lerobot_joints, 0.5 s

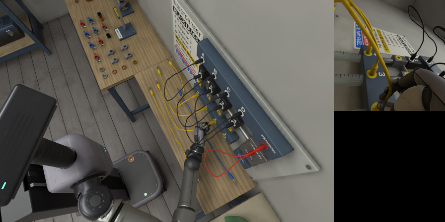R joints 69 53 78 100 -91 37 -61, 579 -52 945, 92 26 -29, 0 75 67, 0, tips 13 33 103, 17 45 105, 5 38 53, -8 35 48. Torso joints 777. Base. Camera 341 -255 1819, 10 38 -92, 89 -44 -8
{"j1.pos": 68.7, "j2.pos": 53.5, "j3.pos": 77.9, "j4.pos": 100.5, "j5.pos": -90.7, "j6.pos": 37.2, "j7.pos": -61.4, "grip.pos": 0, "thumb_x.pos": 12.7, "thumb_y.pos": 33.4, "thumb_z.pos": 103.1, "index_x.pos": 16.5, "index_y.pos": 44.6, "index_z.pos": 104.9, "middle_x.pos": 5.4, "middle_y.pos": 37.7, "middle_z.pos": 53.0, "ring_x.pos": -8.4, "ring_y.pos": 35.3, "ring_z.pos": 47.8, "t1.pos": 776.5, "forward.pos": 0.0, "left.pos": 0.0, "turn_left.pos": 0.0}

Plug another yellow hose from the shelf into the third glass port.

{"j1.pos": 68.8, "j2.pos": 53.3, "j3.pos": 78.0, "j4.pos": 100.0, "j5.pos": -90.8, "j6.pos": 37.6, "j7.pos": -61.3, "grip.pos": 0, "thumb_x.pos": 14.0, "thumb_y.pos": 38.9, "thumb_z.pos": 101.1, "index_x.pos": 15.2, "index_y.pos": 37.3, "index_z.pos": 102.1, "middle_x.pos": 5.5, "middle_y.pos": 37.9, "middle_z.pos": 53.8, "ring_x.pos": -8.4, "ring_y.pos": 36.1, "ring_z.pos": 48.1, "t1.pos": 776.8, "forward.pos": 0.0, "left.pos": 0.0, "turn_left.pos": 0.0}
